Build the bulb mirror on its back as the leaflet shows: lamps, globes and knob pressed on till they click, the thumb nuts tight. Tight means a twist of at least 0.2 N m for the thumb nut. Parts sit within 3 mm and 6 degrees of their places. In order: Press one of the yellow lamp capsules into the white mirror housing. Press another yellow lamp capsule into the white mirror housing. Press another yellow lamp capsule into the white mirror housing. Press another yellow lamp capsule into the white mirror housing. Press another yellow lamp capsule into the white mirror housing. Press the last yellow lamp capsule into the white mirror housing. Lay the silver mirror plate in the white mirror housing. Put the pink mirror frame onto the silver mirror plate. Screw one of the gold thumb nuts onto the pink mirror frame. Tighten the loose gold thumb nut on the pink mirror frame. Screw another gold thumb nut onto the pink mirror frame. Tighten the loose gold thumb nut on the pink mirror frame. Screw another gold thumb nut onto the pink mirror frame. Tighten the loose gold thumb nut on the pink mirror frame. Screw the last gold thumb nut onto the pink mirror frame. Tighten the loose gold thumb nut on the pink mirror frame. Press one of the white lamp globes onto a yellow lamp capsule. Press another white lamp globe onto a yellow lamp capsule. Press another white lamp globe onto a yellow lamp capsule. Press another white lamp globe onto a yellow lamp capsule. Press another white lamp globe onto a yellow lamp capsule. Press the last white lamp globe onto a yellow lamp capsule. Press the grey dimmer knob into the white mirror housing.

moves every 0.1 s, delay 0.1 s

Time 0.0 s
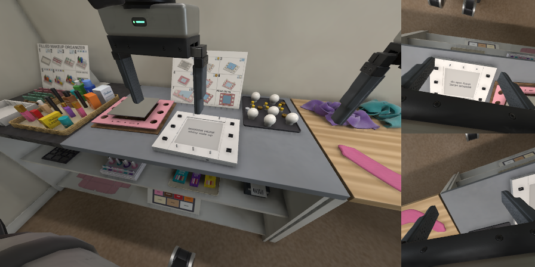C541 R569532290500600500405500531110e612490234 L485530305500600500405500531110e414489301 E518541

hold
R500497500 L500497500
R500492500e500492500 L500492500e500492500
R500487500e500486500 L500487500e500486500
R500488500e500486500 L500488500e500486500
R500494500e500493500 L500494500e500493500
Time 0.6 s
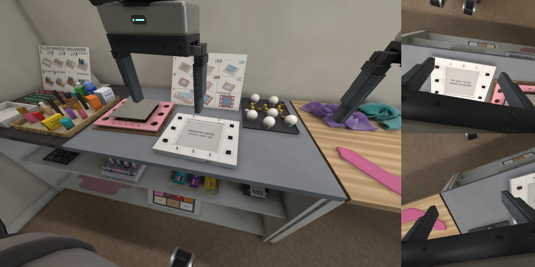C541 R569532290500600500405500531110e612490234 L485530305500600500405500531110e414489301 E518541

hold
hold
B501500499
B505500491
B514500475
B524499458
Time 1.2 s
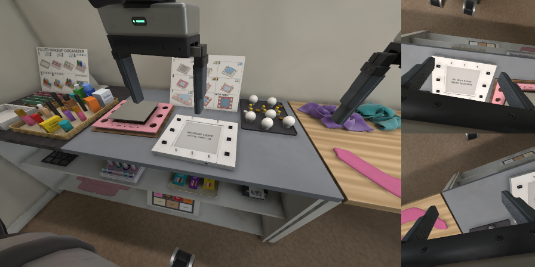C540 R569531290500600500405500531110e612490234 L485530305500600500405500531110e414489301 E518541

R502501501 L502501502 B532498444
B537498436
B538498433
B536498436
B531498445
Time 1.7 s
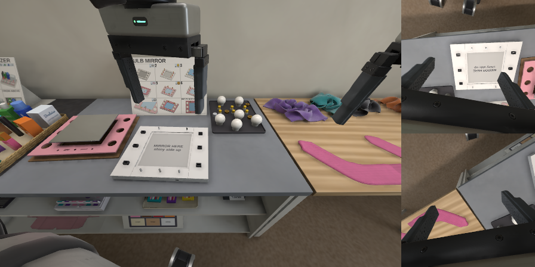C541 R569532290500600500405500531110e612490233 L485530305500600500405500531110e414488301 E518541

B524499458
B514499475
B505500492
R498499499 L498499498 B499500506
B498500516
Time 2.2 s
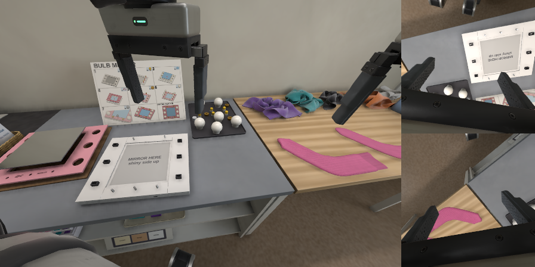C541 R569532290500600500405500531110e612490234 L485530305500600500405500531110e414489301 E518541

L499500500 B499500525
B501500534
R500500501 B501500542
B500500549
L499500500 B500500556
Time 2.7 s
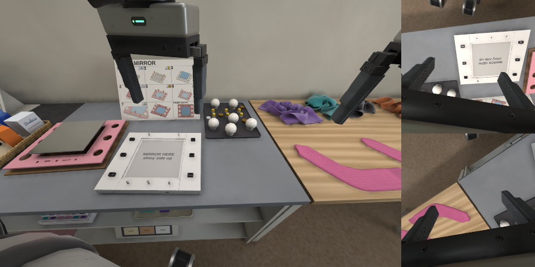C541 R569532290500600500405500531110e612490234 L484530305500600500405500531110e414489301 E518541

B500500563
B500500569
R499500501 B499500574
B499500578
B500500580
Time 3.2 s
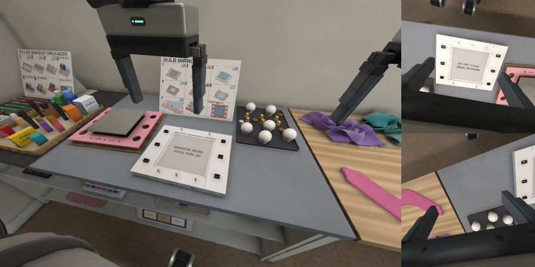C541 R569532291500600500405500531110e612490234 L484530305500600500405500531110e414489301 E518541

B500500582
L500500500 B500500583
B499500583
B499500582
B499500580
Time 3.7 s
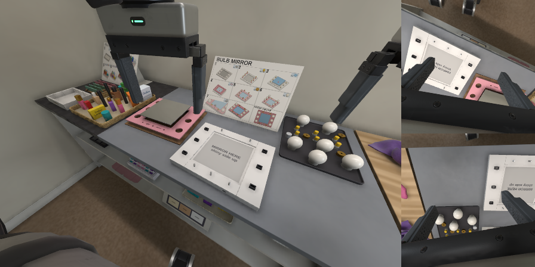C541 R569532291500600500405500531110e612490234 L484530305500600500405500531110e414489301 E518541

B500500576
B500500572
B500500567
B500500561
B500500554
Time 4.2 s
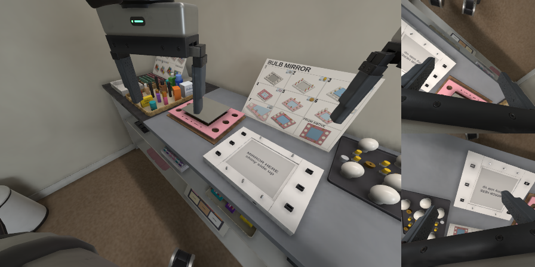C541 R569532291500600500405500531110e612490234 L484530305500600500405500531110e414489301 E518541

R501500499 B500500547
B499500539
L501500500 B499500530
B500500521
B500500512
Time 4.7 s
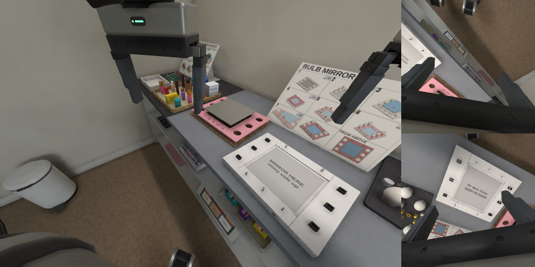C541 R569531290500600500405500531110e612490234 L484530305500600500405500531110e414489301 E518541

R501501500
hold
hold
hold
hold
hold
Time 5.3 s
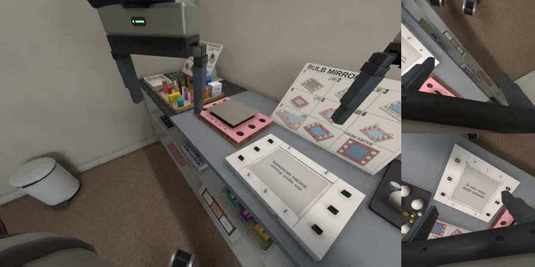C541 R569532290500600500405500531110e612490234 L484530305500600500405500531110e414489301 E518541

E495500
E477499
E448499
E414498
E384497
E363496
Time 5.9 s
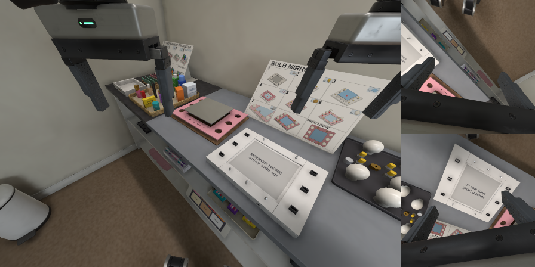C540 R548532308500600500400500501110e606490267 L463530297500600500400500501110e397489272 E500541

E354495
E357496
E373496
E400497
E435498
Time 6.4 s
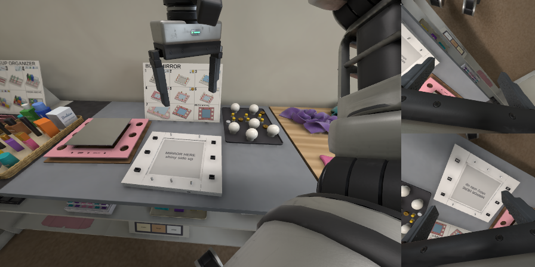C539 R481532320500600500427500432110e551491330 L426531254500600500426500432110e396489190 E457540

hold
hold
hold
hold
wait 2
R503505508500503500496 L498492495
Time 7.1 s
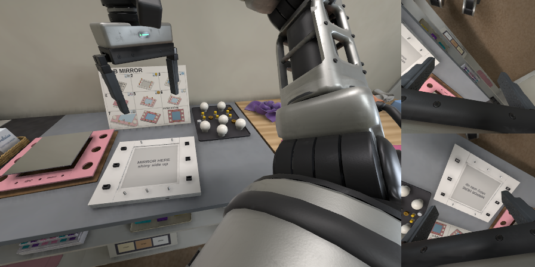C539 R474532319500600500432500427110e543491334 L425531248500600500432500427110e399489182 E452539

R506510517500507500489 L495484490
R510517528500512500500 L494477487
R512523537500516500491 L493473485
R514526542500518500500e518518506 L492471484
R515526543500518500492 L492473484
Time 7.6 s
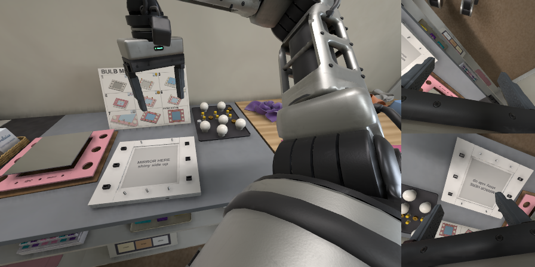C539 R479541332500600500419500441090e551498337 L422520242500600500432500427110e401489176 E452539

R515526543501518500500 L493477485
R515527543501518500492 L495481489
R514527544500518500500 L497490494
R514526544500518500492e507512503 L499497498
R515526543500519500500
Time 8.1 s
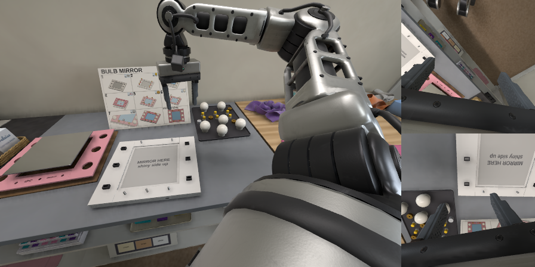C539 R487555355500600499404499472066e557508339 L419511236500600500432500427110e402488174 E452539

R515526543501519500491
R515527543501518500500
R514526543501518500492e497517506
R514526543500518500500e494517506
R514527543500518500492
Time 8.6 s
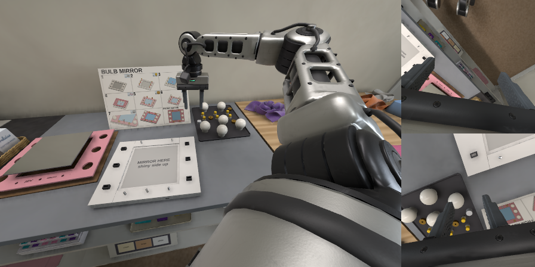C539 R496571381500600499400500509049e556515342 L419511236500600500432500427110e402488174 E452539

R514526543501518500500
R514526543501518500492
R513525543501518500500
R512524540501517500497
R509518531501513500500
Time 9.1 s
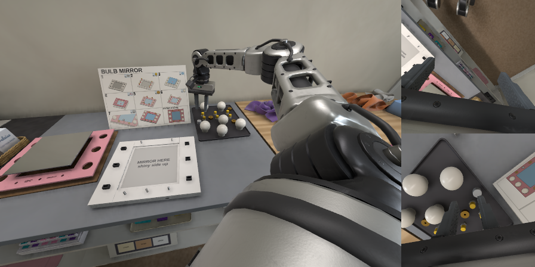C539 R503583401500600500408500539030e546521345 L419511236500600500432500427110e402488174 E452539

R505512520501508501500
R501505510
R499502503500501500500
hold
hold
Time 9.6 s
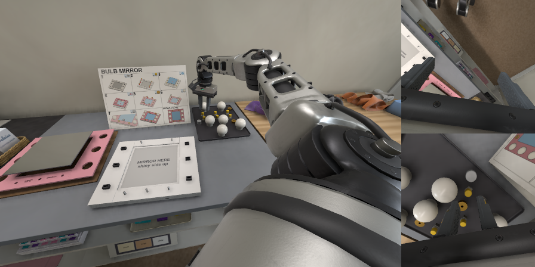C539 R505588408500600500412500548030e541524346 L419511236500600500432500427110e402488174 E452539

R503499501500507500500
R506499502500515500500
R510500502500525500500
R513500502500534500500
R515500502500539500500
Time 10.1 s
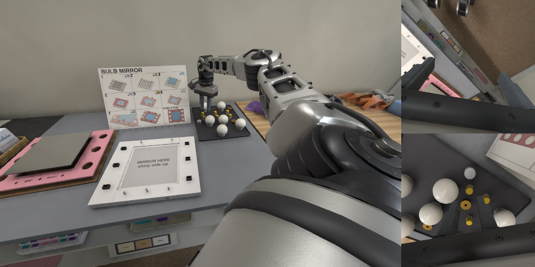C539 R508588409500600500429500570030e543524346 L419511236500600500432500427110e402488174 E452539

R515499502500540500500
R515500503500540500500
R515500503500540500500
R516500503500541500500
R516500503500541500500
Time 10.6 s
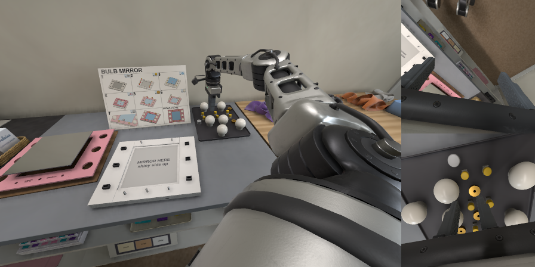C539 R516587410500600500495500600030e547524345 L419511236500600500432500427110e402488174 E452539

R515500503500539500500
R514500502500537500500
R511500501500529500500
R507500501500519499500
R503499501500509499500
